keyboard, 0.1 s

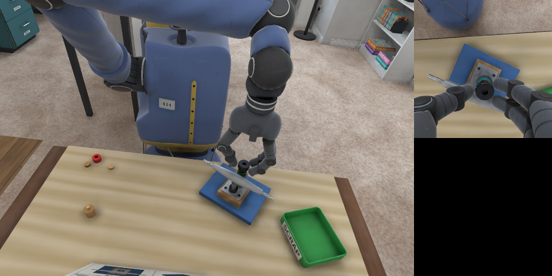R 133 487 427, 0 100 0, 98 0 -20, 28, tips 0 -26 177, 15 25 178, -15 25 178. Camera 625, 6 69 72, 100 -8 0

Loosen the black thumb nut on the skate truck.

> w1 e5 x10
